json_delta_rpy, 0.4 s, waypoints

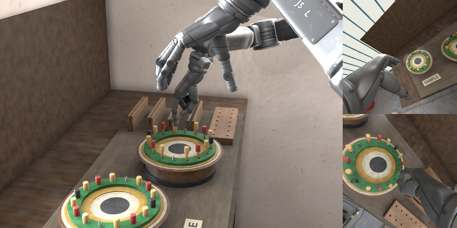R 464 -142 139, -36 -6 -93, 93 11 -36, 0, tips 33 78 94, 29 111 121, 5 40 64, -10 37 59, -22 37 55. L 412 319 395, 0 0 -100, -100 5 0, 96, tips 15 12 123, 21 -106 124, 4 -106 125, -13 -107 122, -28 -104 102. Base. Camera 347 998 620, 15 -91 -39, -99 -16 0

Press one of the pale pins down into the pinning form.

{"right": {"position": {"x": -4.2, "y": -0.9, "z": -13.5}, "rotation": {"roll": -0.5, "pitch": 1.4, "yaw": 0.0}, "thumb": {"thumb_x": 0.0, "thumb_y": -0.1, "thumb_z": 0.0}, "index": {"index_x": 0.3, "index_y": -2.0, "index_z": 1.0}, "middle": {"middle_x": 0.0, "middle_y": 0.0, "middle_z": -0.1}, "ring": {"ring_x": 0.0, "ring_y": 0.0, "ring_z": -0.1}, "little": {"little_x": 0.3, "little_y": -0.3, "little_z": 0.4}}, "left": {"position": {"x": -0.3, "y": 0.1, "z": 0.2}, "rotation": {"roll": 0.0, "pitch": 0.1, "yaw": 0.0}}}
